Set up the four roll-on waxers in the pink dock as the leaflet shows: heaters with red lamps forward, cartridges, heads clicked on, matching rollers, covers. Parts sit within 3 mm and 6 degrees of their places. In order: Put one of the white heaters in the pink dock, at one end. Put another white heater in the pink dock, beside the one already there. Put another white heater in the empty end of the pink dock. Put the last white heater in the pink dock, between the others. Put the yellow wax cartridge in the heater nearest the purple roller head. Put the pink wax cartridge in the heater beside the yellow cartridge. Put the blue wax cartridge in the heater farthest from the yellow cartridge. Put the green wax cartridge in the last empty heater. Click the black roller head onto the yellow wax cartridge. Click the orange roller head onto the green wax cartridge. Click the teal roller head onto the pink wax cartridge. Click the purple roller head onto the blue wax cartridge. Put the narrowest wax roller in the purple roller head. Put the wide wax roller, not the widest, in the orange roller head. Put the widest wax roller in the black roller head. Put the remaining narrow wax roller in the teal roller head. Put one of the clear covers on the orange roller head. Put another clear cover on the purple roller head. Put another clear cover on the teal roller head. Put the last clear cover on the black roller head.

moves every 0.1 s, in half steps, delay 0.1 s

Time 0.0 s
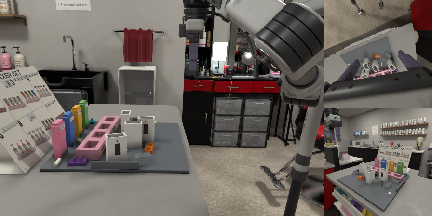C515 R522519436500600500487501401110e553498359

hold
B501498501
B503493503
B506487506
B509480509
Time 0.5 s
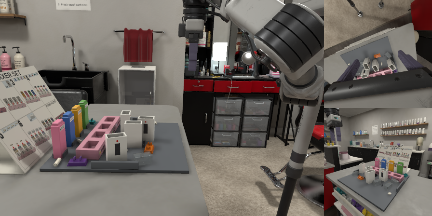C515 R522519437500600501488501401110e553498360

B512473512
B515468515
B517464517
B518460518
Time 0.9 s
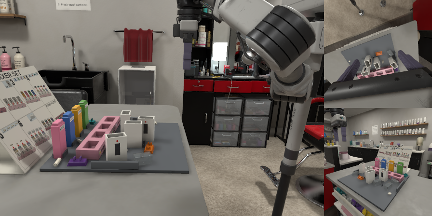C515 R518519444500600501492501400110e552498367

B519458519
B519457519
B519458519
B519459519
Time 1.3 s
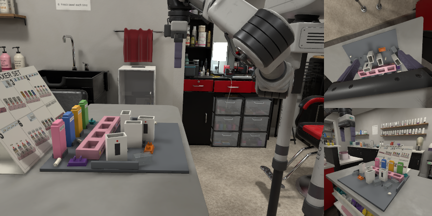C515 R511519454500600501497501400110e550498379

B518462518
B516465516
B514470514
B511475511
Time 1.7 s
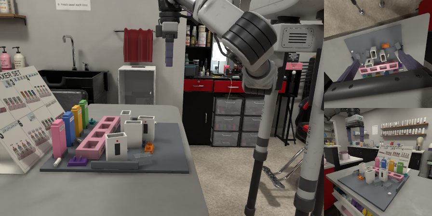C515 R504519463500600500502500400110e546498390

B508481509
B505488505
hold
hold
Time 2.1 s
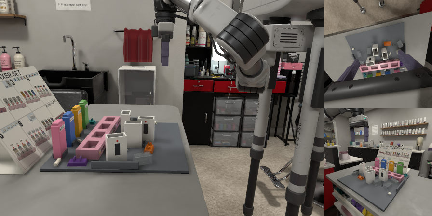C515 R501519467500600500504500400110e545498396

hold
hold
hold
hold
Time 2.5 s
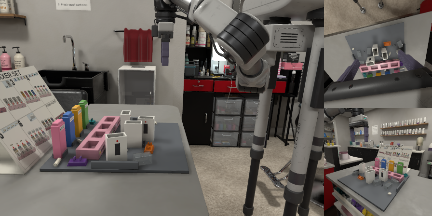C515 R501519466500600500504500400110e545497396

hold
R496500503500500500460e504492502
R490502507500502500460e506482505
R482516509500504500460e506480507
R474536512500504500500e493496506
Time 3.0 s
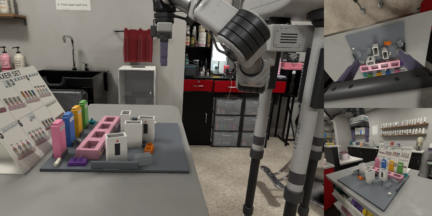C515 R500520467500600500503500400110e545496397

R466570515500506500500e478522501
R466600517502506501460e470544497
R466620517502506501460e471552495
R466626517500506500473e469558496
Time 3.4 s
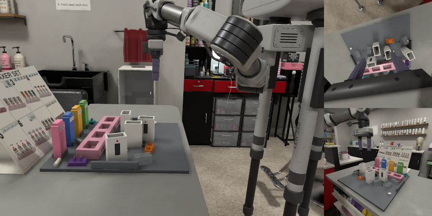C515 R493536470501600501499501400063e542499397

R467624518500506500500
R470616517502506501500
R479588512
R486556507501502503500
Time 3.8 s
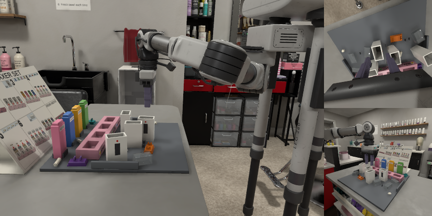C515 R487561473501600501495501400043e535511397

R494524504499502502500
R497508501
hold
hold
R500518500
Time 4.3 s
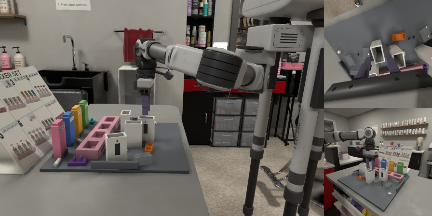C515 R486566474501600500494500400043e533515397

R500536500
R500546500
R500544500
R502538501
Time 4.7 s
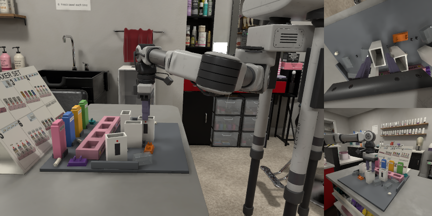C515 R486571474501600500494500400043e533517397

R502528501500500500481
R500518500
hold
hold
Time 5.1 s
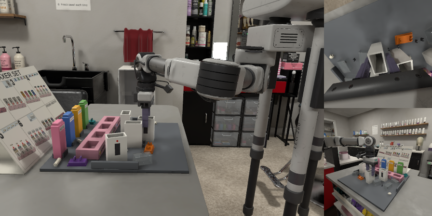C515 R486578474501600500494500400043e533520396

hold
R500500500
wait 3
R500490500
R500476500
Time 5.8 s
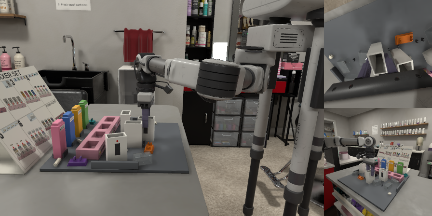C515 R486578474501600500494500400036e533521396

R500452500
R500432500
R497418496500496500500
R492414494500490500500
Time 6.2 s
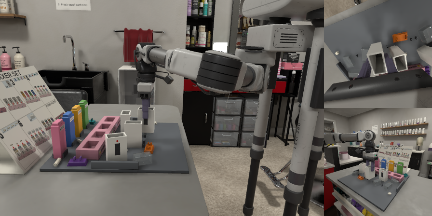C515 R486567474500600501494501400036e533516397

R475416482500474500500
R455424468500452500500
R434442452500430500500
R419464442500416500500
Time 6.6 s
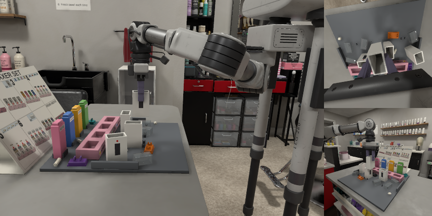C515 R479551469500600501519501402036e535507398

R412492437500410500500
R412518437500408500500
R412542437500408500500
R412560437500408500500
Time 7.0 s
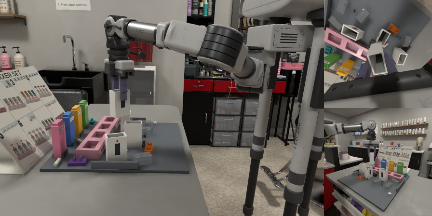C515 R462550456501600501574500433036e534503400

R416570439497412501500
R422570444497420501500
R441554457499440502500
R463536472499460502500
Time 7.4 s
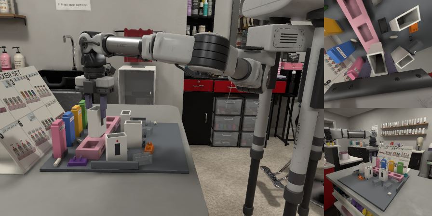C515 R446564444501600500599499486036e528507403

R482516487499480502500
hold
R500502500
hold
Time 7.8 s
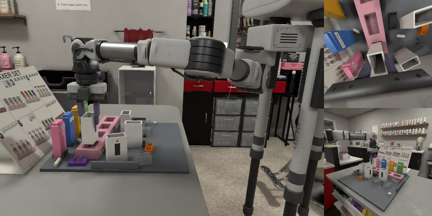C515 R443567441500600500600500499036e526509404

hold
hold
R500506500
R500514500
R500520500
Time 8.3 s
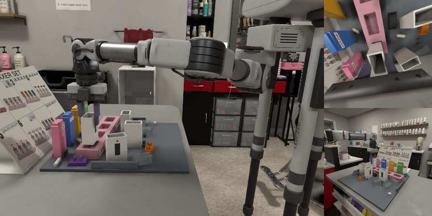C515 R443568441500600500600500498036e526509404

R500522500
R500524500
R500524500
R501520498
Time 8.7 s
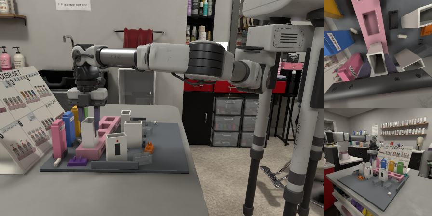C515 R443572441500600500600500498036e525511404

R501516498500500500515
R500508500500500500510
hold
hold
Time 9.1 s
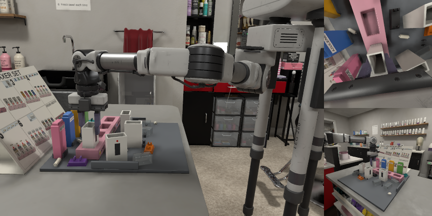C515 R443575441500600500600500498038e525513403

hold
R500498500
hold
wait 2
R500474500
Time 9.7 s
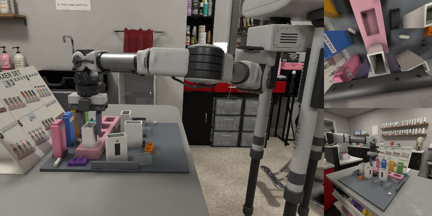C515 R443575441500600500600500498046e525513403

R500448500
R504432497500498500500
R512440492500494500532
R536462479500482500500
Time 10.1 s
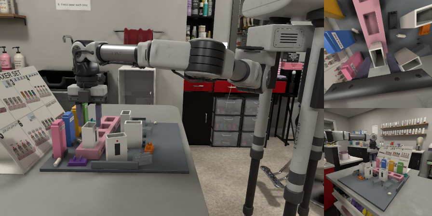C515 R443567441500600500600500499046e526509404

R562486462500470500500
R586506447501458498500
R595516443499454497500
R579522453499462497500
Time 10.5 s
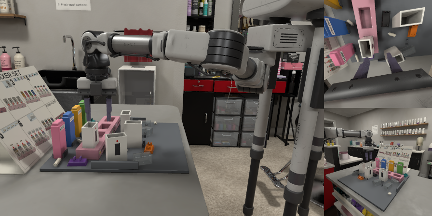C515 R454562434500600500598500518057e537505397

R551520471500474500500
R524514487
R509506495
hold
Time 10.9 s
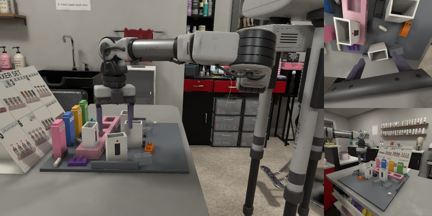C515 R466566427500600500593500537078e550504392

hold
R498518499
R498536499
R498546499
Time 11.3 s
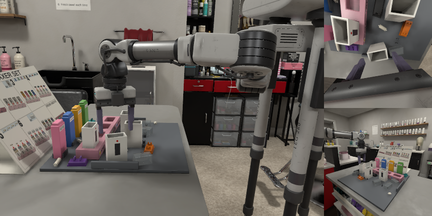C515 R466568427500600500593500537078e550505391

R500542500
R500536500500502500500
R500528500500502500470
R500518500
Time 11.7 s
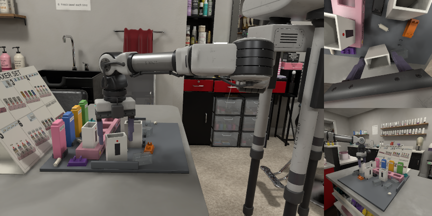C515 R466577427500600500593500536078e549509391

hold
R500502500
hold
hold
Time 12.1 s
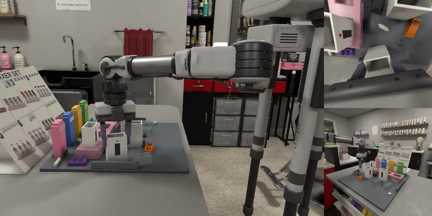C515 R466578427500600500593500536060e549510390

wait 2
R500484500
R499464502500498500500
R493430510500490500500
R487404523498480499500
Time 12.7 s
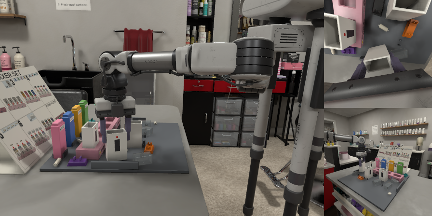C515 R466574427500600500593500538060e549509391

R473388545498460499500
R462392562500442500500e448458540
R454418576500432500500e438474544
R452448579500428500500
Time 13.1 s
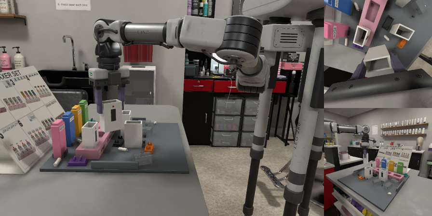C515 R460552437501600500576500565060e543498397

R449476580500426500500e432488552
R450494578500426500500e432508548
R453518577500428500500e437514546
R455538572500432500500
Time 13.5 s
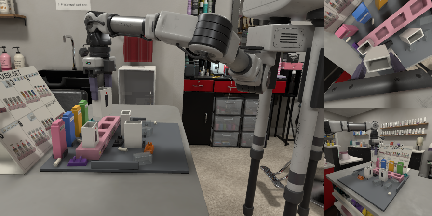C515 R449548453502600500534499594060e529496407

R468566555499450502500
R479586535501468503500
R491580515502484501500
R498556504
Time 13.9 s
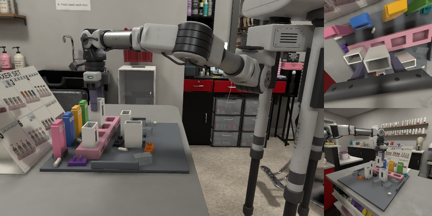C515 R443562463501600500502500600060e519500413

R502526501
hold
hold
R501506498
R500514500
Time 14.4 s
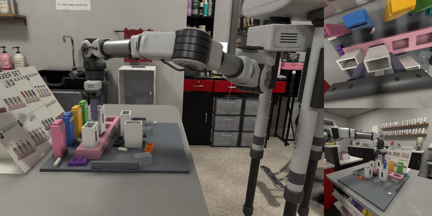C515 R443567463501600500501500600060e518504413

R500520500
R500522500
R500524500
R500524500
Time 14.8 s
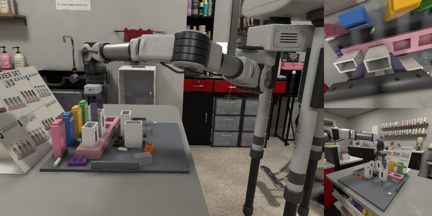C515 R443571463501600500501500600060e518506412

R500520500
R500516500500500500514
R500508500500500500510
hold
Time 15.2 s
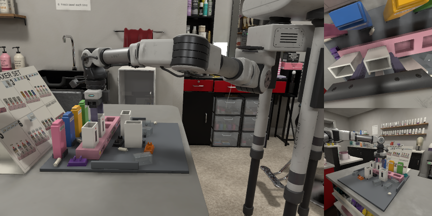C515 R443575463501600500502500600060e517508412

hold
hold
hold
hold
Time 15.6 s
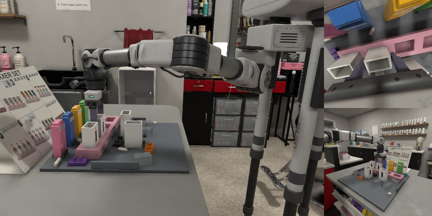C515 R443575463501600500501500600070e517508412

hold
R500474500
R503446499
R517432497
R536438493500498500500
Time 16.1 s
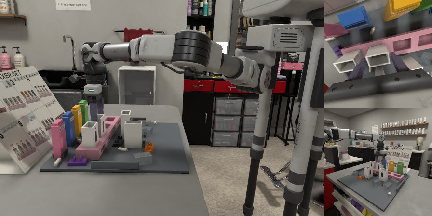C515 R444568463501600500501500600070e518505412

R570462486498496499500
R601486483498494499484e568480448
R617506482500494500500e574514435
R613516480500494500500e573526437
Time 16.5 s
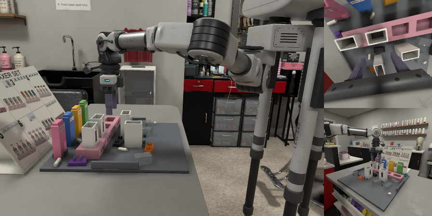C515 R459562461500600500498500600067e528499406

R586522485
R557520491
R528514497
hold
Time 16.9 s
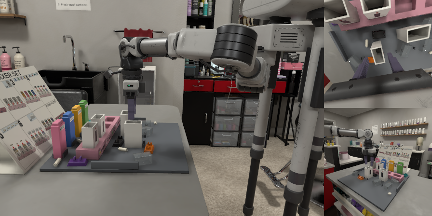C515 R475565459500600500496500600054e540502396

R501502498501498498500
hold
R500504500
R499518502
